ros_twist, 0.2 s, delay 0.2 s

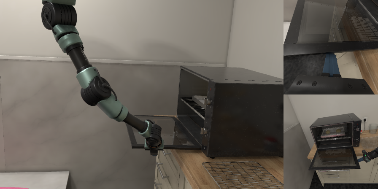R 470 132 906, 20 70 -68, 98 -21 7, 0. Camera 205 -1063 1465, 15 96 -22, 99 -14 5

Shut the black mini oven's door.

twist: {linear: {x: 0.000, y: 0.000, z: 0.000}, angular: {x: 0.00, y: 0.00, z: 0.00}}
gripper: {position: 0.000}
